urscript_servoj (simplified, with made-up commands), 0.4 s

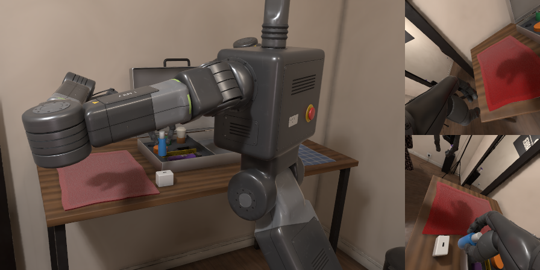R joints 98 33 -113 122 48 -53 72, 403 -30 152, 0 0 -100, 83 56 0, 22, tips 15 28 124, 23 62 126, 6 66 125, -10 42 56, -22 42 51. L joints 57 74 -59 121 61 -63 37, 436 300 192, 0 -1 -100, -98 21 0, 18, tips 15 -30 124, 23 -63 125, 6 -64 125, -10 -40 66, -21 -39 60. Torso joints 359. Base. Camera -433 856 560, 57 -76 -30, -79 -61 4
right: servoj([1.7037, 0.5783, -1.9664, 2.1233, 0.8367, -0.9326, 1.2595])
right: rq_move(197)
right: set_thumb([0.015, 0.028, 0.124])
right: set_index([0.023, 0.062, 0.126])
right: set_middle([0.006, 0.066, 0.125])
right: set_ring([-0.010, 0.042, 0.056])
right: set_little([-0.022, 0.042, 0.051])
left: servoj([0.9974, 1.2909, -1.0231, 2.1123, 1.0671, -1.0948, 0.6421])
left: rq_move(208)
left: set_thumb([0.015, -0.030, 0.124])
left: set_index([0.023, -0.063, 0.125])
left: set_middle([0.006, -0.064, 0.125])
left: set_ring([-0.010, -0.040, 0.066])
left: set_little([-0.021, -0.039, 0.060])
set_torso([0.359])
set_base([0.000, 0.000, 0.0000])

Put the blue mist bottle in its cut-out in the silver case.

right: servoj([1.7609, 0.6798, -2.0377, 1.8688, 1.0864, -0.6914, 0.8745])
right: rq_move(237)
right: set_thumb([0.016, 0.042, 0.120])
right: set_index([0.022, 0.056, 0.124])
right: set_middle([0.006, 0.058, 0.122])
right: set_ring([-0.010, 0.043, 0.056])
right: set_little([-0.021, 0.041, 0.051])
left: servoj([1.0014, 1.2925, -1.0206, 2.1124, 1.0717, -1.0978, 0.6397])
left: rq_move(207)
left: set_index([0.023, -0.063, 0.126])
set_torso([0.357])
set_base([0.000, 0.000, 0.0001])
